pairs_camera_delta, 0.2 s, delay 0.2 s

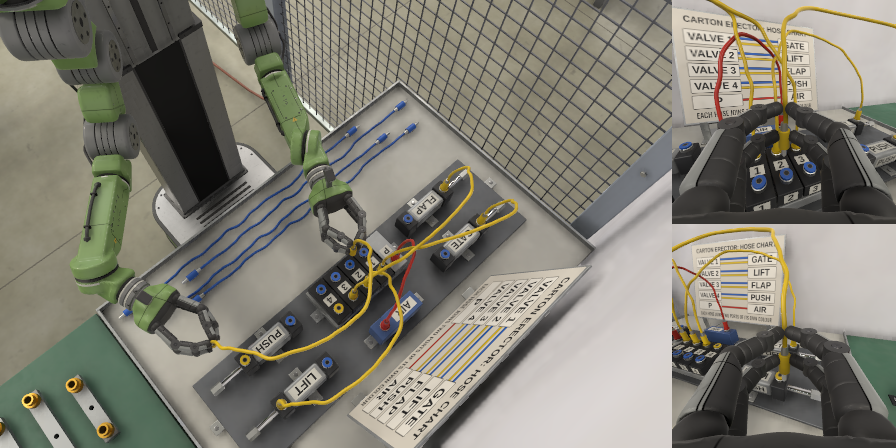R -235 213 980, 86 50 -9, -50 79 -36, 0, tips 18 -7 148, 18 9 148, -18 13 147, -18 -12 146. L 33 38 1081, 39 83 -40, -92 35 -18, 2, tips 18 8 147, 18 -9 147, -18 -12 146, -18 13 146. Base. Camera 1159, 1 -40 -91

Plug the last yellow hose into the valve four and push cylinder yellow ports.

R: position x=+11 y=-6 z=+9 rotation rx=-1.8 ry=+3.3 rz=+2.4 thumb thumb_x=+0 thumb_y=+14 thumb_z=-7 index index_x=+0 index_y=-20 index_z=-10 middle middle_x=+0 middle_y=-18 middle_z=-8 ring ring_x=+0 ring_y=+18 ring_z=-8 | L: position x=-59 y=+53 z=-22 rotation rx=-6.4 ry=+4.1 rz=+3.9 grip=-2 thumb thumb_x=+0 thumb_y=-14 thumb_z=-7 index index_x=+0 index_y=+20 index_z=-10 middle middle_x=+0 middle_y=+15 middle_z=-7 ring ring_x=+0 ring_y=-15 ring_z=-6 | base forward=+0 left=+0 turn_left=+0.0
